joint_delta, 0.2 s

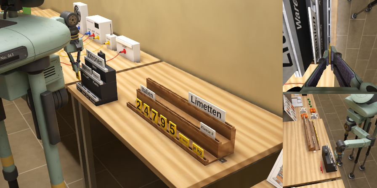R joints -85 102 76 98 76 100 98, 641 279 924, 2 -1 -100, -92 40 -2, 3. Torso joints 587. Base. Camera -468 -918 1523, 73 53 -43, 57 -82 -4

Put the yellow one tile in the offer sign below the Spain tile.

R503496505501505495498497 B500500500
